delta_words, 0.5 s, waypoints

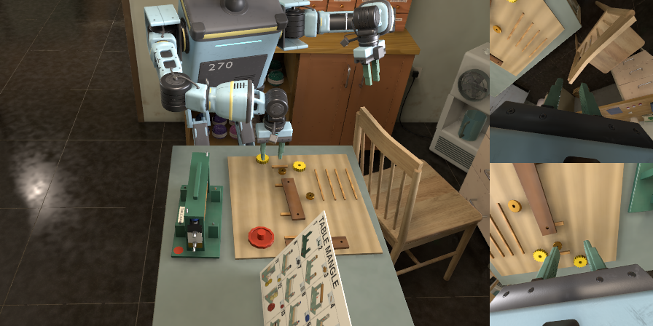R 124 1006 1211, 0 100 0, -99 0 -13, 47. L 461 817 1402, 24 94 -25, 73 -1 68, 33. Base. Camera 1128, 2 65 76, 100 -4 0

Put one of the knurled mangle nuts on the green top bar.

R right 47 down 59 away 39 ccw 1 L right 0 B500500500
